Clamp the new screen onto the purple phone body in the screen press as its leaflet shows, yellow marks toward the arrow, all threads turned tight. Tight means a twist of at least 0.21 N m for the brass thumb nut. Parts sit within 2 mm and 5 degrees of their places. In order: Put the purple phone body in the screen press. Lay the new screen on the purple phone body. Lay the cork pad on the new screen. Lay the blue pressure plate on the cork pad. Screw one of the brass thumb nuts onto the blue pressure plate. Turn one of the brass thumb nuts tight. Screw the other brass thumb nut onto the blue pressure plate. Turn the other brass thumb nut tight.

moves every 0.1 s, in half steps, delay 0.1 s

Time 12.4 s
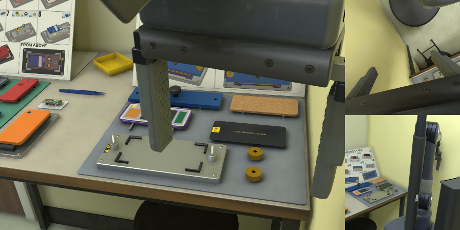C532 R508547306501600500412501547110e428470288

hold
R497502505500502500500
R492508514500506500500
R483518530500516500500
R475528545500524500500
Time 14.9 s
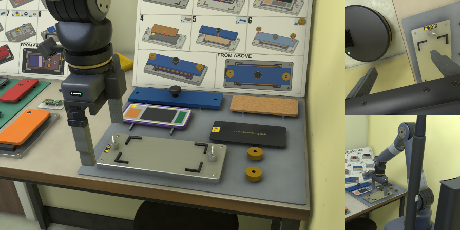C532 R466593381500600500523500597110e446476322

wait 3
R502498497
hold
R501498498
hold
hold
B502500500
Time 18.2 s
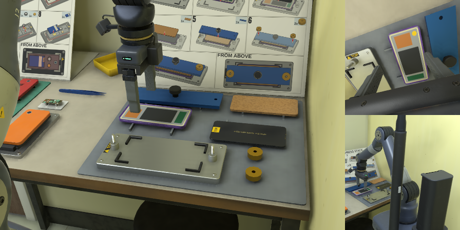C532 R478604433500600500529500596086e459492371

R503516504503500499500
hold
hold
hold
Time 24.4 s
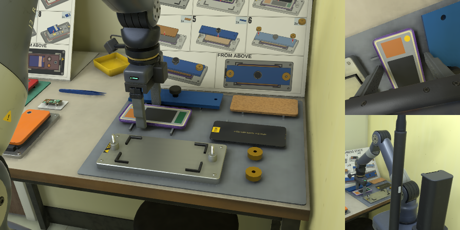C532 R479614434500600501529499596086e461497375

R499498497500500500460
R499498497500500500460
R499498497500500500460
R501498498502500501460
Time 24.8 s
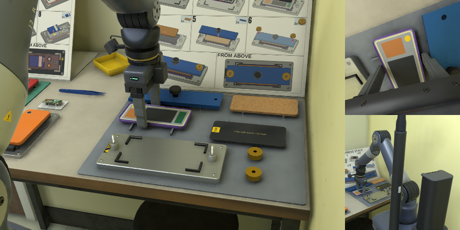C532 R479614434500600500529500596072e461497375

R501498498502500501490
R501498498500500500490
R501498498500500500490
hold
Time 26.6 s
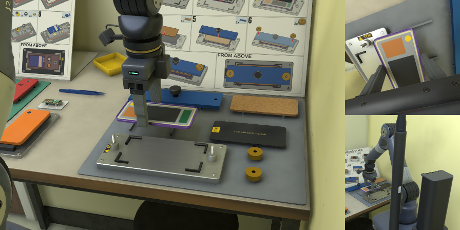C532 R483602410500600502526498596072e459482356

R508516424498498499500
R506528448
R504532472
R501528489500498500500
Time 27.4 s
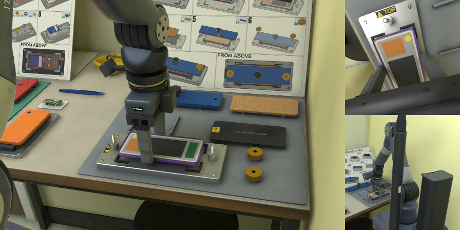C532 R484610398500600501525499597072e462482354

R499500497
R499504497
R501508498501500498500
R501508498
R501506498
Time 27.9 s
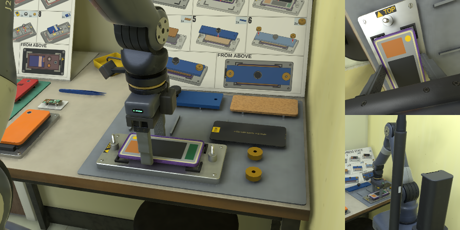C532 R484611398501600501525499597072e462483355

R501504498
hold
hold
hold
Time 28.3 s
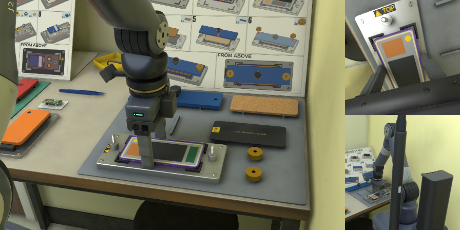C532 R484612398501600501525499597072e463483356

R499500497500500500512
hold
hold
hold
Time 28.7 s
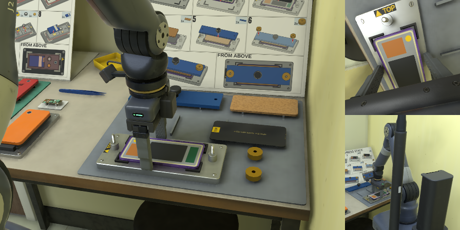C532 R484612398501600501525499597084e463483356

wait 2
R500486500
R502470501
R510458503
R524456506
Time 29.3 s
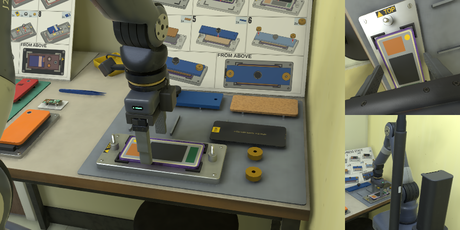C532 R485607398501600501525499597084e461481352

R548468517
R571486525
R587498532
R597500536
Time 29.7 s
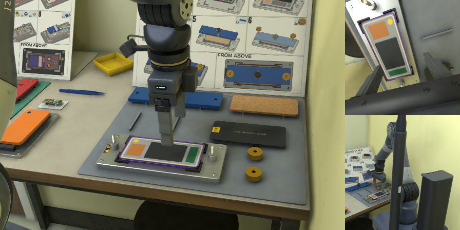C532 R499603404501600501525499597084e467483354

R599500537500500500500
R595502535
R584506530500500500500
R569512524
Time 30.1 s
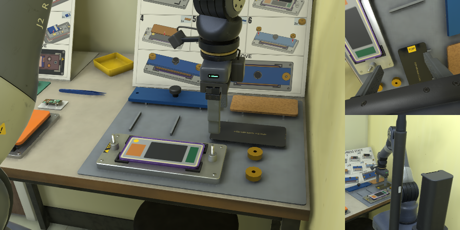C532 R520603412500600501525499597084e478492360

R542518514
R518522505
R504514500
hold
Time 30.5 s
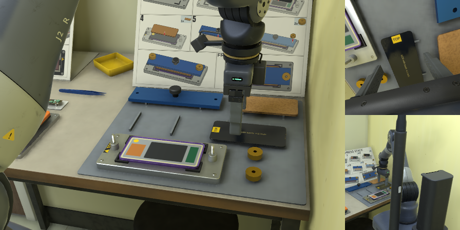C532 R526607414500600501525499597084e483496363

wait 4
R498500499
hold
R498498499
hold
hold
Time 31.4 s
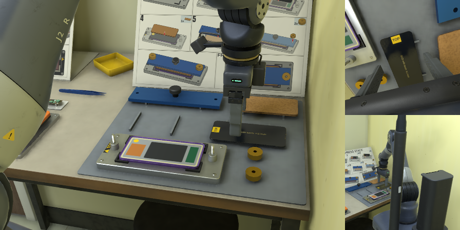C532 R525607414500600501525499597084e482496363

R502508497
R506518497
R506526497
R504526497
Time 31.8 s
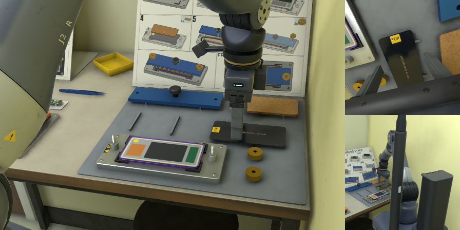C532 R526611414500600501525499597084e484498364

R502520497
R501512498
R499504497
hold
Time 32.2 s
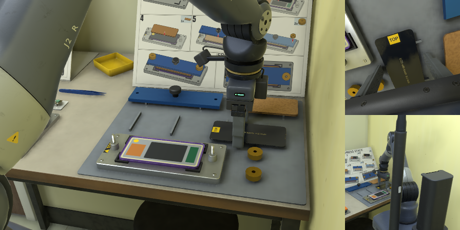C532 R527614414500600501525499597084e485500365

hold
R500498500500500500460
R500498500500500500460
R498500499500500500460
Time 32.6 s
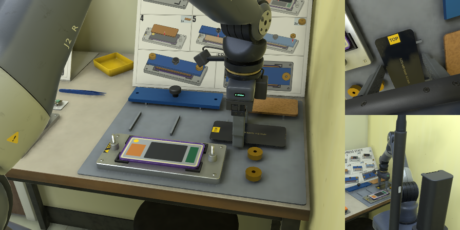C532 R527614414500600501525499597069e485500365

R499500497500500500460
R499500497500500500490
R499500497500500500490
R499500497500500500490
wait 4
R498484499
R498468499
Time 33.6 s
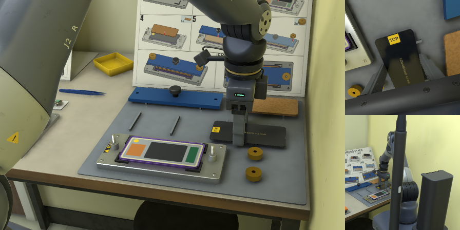C532 R527614413500600500525500597068e485499365

R491448495
R476442489
R449458481
R422480472
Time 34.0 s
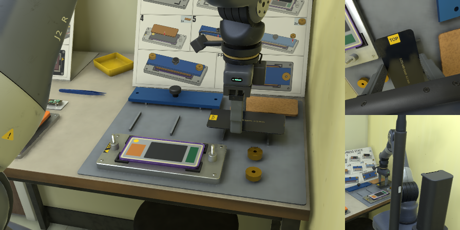C532 R523604412500600501525499597068e479492360

R405494465
R398496462
R394496460
R398500462
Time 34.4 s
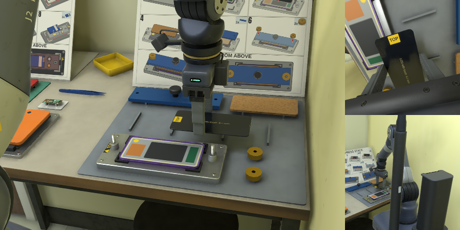C532 R502602404501600501525499597068e467483354

R416510467
R437522474
R460530485
R483530493
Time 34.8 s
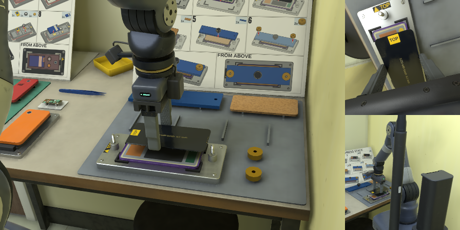C532 R485606398501600501525499597068e461481352

R497520498
hold
hold
hold
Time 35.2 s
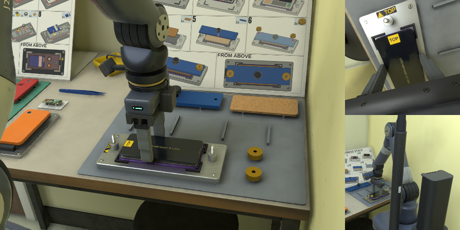C532 R484609398500600501525499597068e462482354

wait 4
R501502498
R503504499
R502506497
R501506498
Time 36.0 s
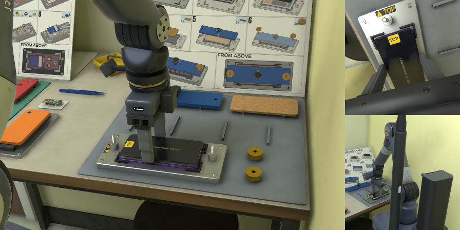C532 R484610398500600501525499597068e462482355

hold
hold
hold
R499500497500500500512
hold
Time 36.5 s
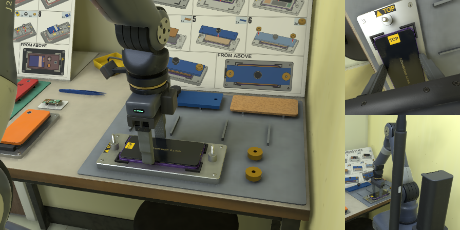C532 R484611398500600501525499597071e462482355

hold
hold
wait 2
R500486500
R502472501
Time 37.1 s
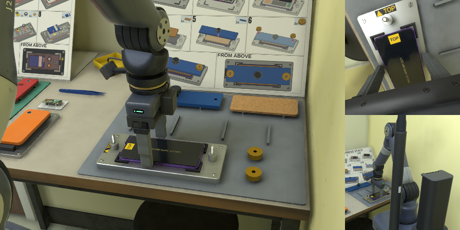C532 R484610398500600501525499597080e462482354

R512462507
R527462517
R547476535
R564490549
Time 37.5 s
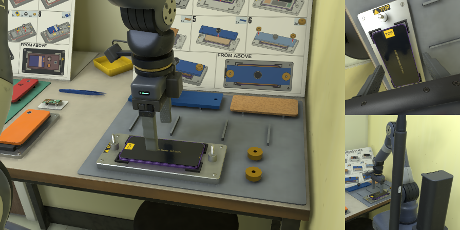C532 R490603402500600501525499597080e463481353

R576500556
R582500562
R584500563
R584500563
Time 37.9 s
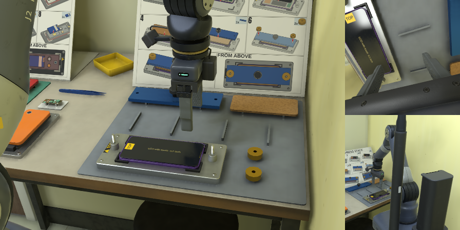C532 R507603416500600500525500597080e472489361

R584500563
R584500563
R584500563
R582500562
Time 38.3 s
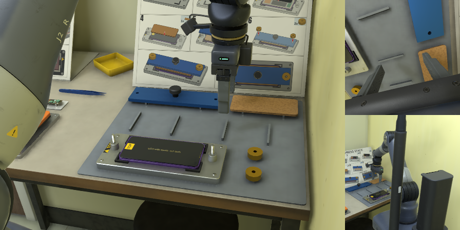C532 R525603430500600500525500597080e482502370

R575502555
R562506546
R540514531
R521520516
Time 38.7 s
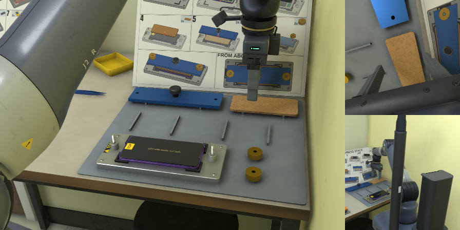C532 R538605440500600500525500597080e490517377

R510514506
hold
hold
hold
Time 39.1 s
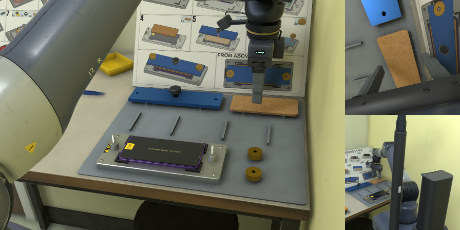C532 R540607441500600501525499597080e491519378

hold
hold
hold
R497498498
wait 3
R500508496
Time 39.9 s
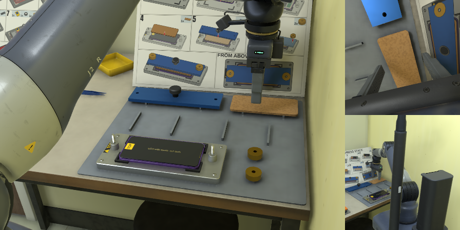C532 R539606441500600501525499597080e491519378

R500518491
R499526490
R498526492
R498522495
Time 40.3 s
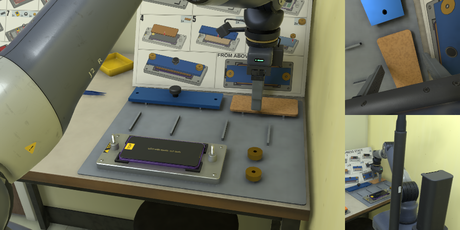C532 R539612439500600501525499597080e491520378

R499512497
R500504500
hold
hold
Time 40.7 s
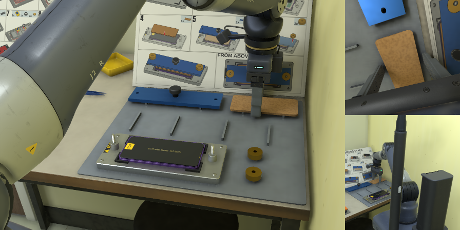C532 R539614439500600501525499597080e492521378

R499498497500500500460
R499498497500500500460
R498498499500500500460
R500498500500500500460
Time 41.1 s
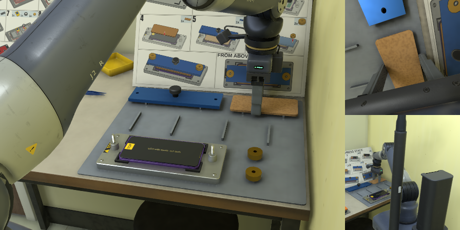C532 R539614439500600500525500597065e492521378

R501498498500500500490
R499498497500500500490
R499498497500500500490
hold
hold
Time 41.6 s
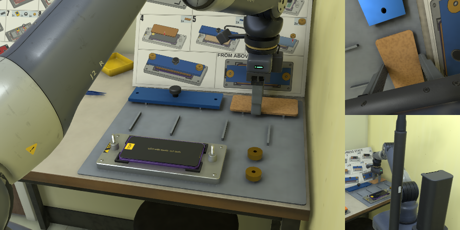C532 R540614439500600500525500597065e492521378

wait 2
R498484499
R497468498
R490450492
R479446484
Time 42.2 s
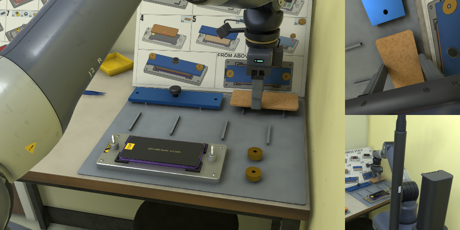C532 R539608439500600500525500597065e490517377

R457458467
R434480450
R418492438
R412496435
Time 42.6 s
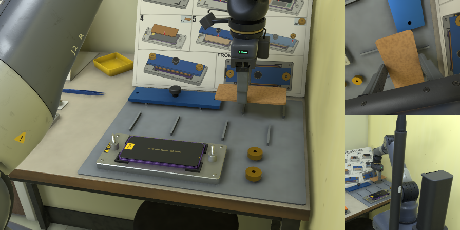C532 R526602429500600501525499597065e482502370

R412498433
R410498432
R412498433
R410498432
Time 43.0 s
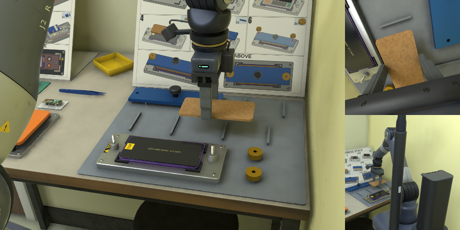C532 R507602415501600501525499597065e471489361

R410498432
R413500434
R426510443
R444520457
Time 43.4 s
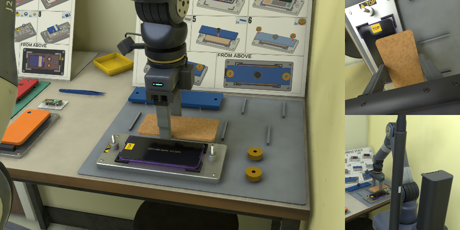C532 R489603401501600501525499597065e462481352

R468528475
R486528488
R496518495
hold
